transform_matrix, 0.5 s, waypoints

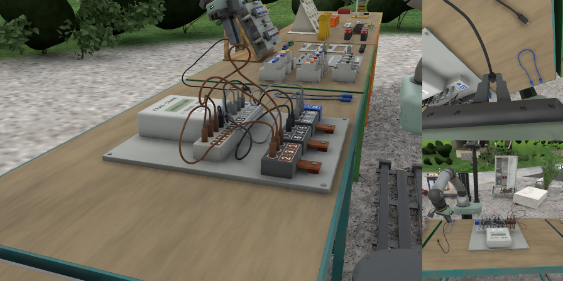R 619 14 982, -36 13 -93, -40 -92 3, 11. Base. Camera 195 1307 1170, 34 -87 -35, -93 -36 -1
matrix: 0.844 -0.400 -0.357 0.619 -0.380 -0.916 0.127 0.014 -0.378 0.029 -0.925 0.982; gripper: 0.011
base: 0.000 0.000 0.000

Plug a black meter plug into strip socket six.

matrix: 0.903 -0.430 -0.021 0.585 -0.431 -0.901 -0.045 0.114 0.000 0.050 -0.999 1.032; gripper: 0.000
